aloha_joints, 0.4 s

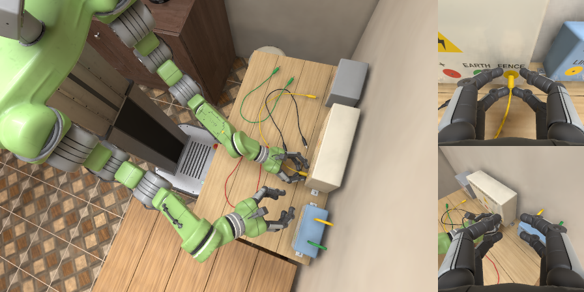R joints 13 3 59 70 81 -114 88, 640 -147 1113, 58 58 -57, 71 -71 0, 31, tips 18 -24 147, 18 24 146, -18 24 146, -18 -24 146. L joints -28 -4 40 65 -18 -57 143, 672 -5 916, 87 0 -49, 0 -100 -1, 27, tips 18 22 146, 18 -21 146, -18 -9 142, -18 9 142. Torso joints 712. Base. Camera 629 -198 1847, -28 20 -94, 92 34 -20
[-0.496, -0.066, 0.703, 1.126, -0.318, -0.994, 2.497, 0.21, 0.018, 0.022, 0.146, 0.018, -0.021, 0.146, -0.018, -0.009, 0.142, -0.018, 0.009, 0.142, 0.222, 0.050, 1.025, 1.220, 1.422, -1.989, 1.540, 0.25, 0.018, -0.024, 0.147, 0.018, 0.024, 0.146, -0.018, 0.024, 0.146, -0.018, -0.024, 0.146, 0.712, 0.000, 0.000, 0.000]

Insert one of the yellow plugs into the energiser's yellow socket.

[-0.479, -0.008, 0.680, 1.078, -0.324, -0.961, 2.484, 0.21, 0.018, 0.022, 0.146, 0.018, -0.021, 0.146, -0.018, 0.008, 0.133, -0.018, -0.008, 0.133, 0.221, 0.059, 1.018, 1.212, 1.418, -1.985, 1.535, 0.25, 0.018, -0.024, 0.147, 0.018, 0.024, 0.146, -0.018, 0.024, 0.146, -0.018, -0.024, 0.146, 0.712, 0.000, 0.000, 0.000]
